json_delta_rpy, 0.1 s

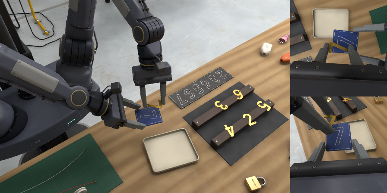R 412 204 121, 39 68 -62, 87 -49 0, 69. L 421 261 156, 36 -19 -92, -48 -88 -1, 49. Camera 779 -92 784, -48 42 -77, 65 76 1

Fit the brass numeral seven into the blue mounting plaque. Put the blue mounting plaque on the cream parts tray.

{"right": {"position": {"x": -0.3, "y": 0.3, "z": -0.6}, "rotation": {"roll": -0.1, "pitch": 0.4, "yaw": 0.0}, "grip": 0.53}, "left": {"position": {"x": -0.2, "y": -1.7, "z": -1.1}, "rotation": {"roll": -0.3, "pitch": -0.4, "yaw": 0.0}, "grip": 0.36}}
